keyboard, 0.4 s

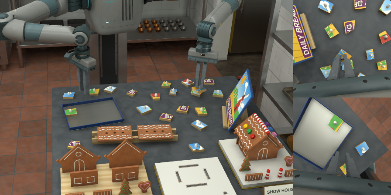R -249 983 1669, 0 100 -1, -72 1 70, 22. L 271 974 1721, -4 99 -15, -97 0 26, 11. Base. Camera 1048, 2 52 85, 100 -3 0

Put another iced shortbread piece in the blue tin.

R> d21 f5 w49 e25 L> a102 s53 e3 x3
